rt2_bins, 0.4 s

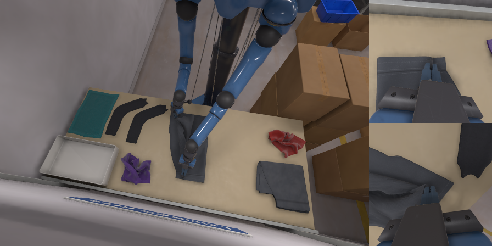R 414 -131 46, 16 -8 -98, -51 -86 -1, 3. L 748 106 40, 56 6 -83, 11 -99 0, 6. Base. Camera 906 183 1186, -37 -18 -91, -45 89 0

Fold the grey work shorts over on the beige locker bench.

0 130 124 116 126 129 119 243 128 128 124 128 126 128 243 128 128 128
